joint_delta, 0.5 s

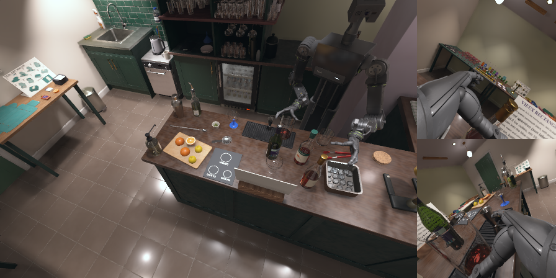R joints -15 12 -40 119 -65 -55 144, 428 -58 100, 82 47 -33, 50 -86 0, 81, tips 12 -27 93, 18 106 93, 4 107 95, -11 107 91, -25 103 73. L joints 18 29 -1 109 6 -49 106, 635 324 292, 86 -46 -23, -47 -88 0, 81, tips 13 23 96, 18 -102 97, 3 -102 98, -11 -102 95, -24 -98 78. Torso joints 925. Base. Camera 1396 332 1141, -36 -50 -79, -73 68 -10

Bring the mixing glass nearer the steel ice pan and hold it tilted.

R582436507376502524515500t500501501i500498501m500498501r500499501l501499502 L500500500501500500500500i500499499m500500500r500500500l500499500 B500500500
